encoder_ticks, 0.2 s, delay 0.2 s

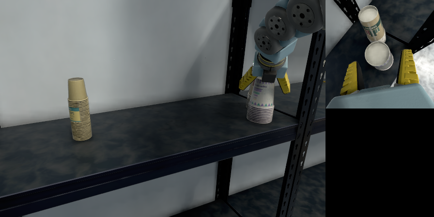R joints -3 2 24 21 18 -20 48, 631 -309 104, 48 -43 -76, -66 -75 0, 92. Torso joints 326. Camera 80 273 316, 85 -39 -35, -41 -91 0
2009,2067,2316,2283,2258,1820,2590,92,326

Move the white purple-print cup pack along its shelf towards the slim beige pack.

1981,2078,2304,2256,2241,1841,2571,92,326
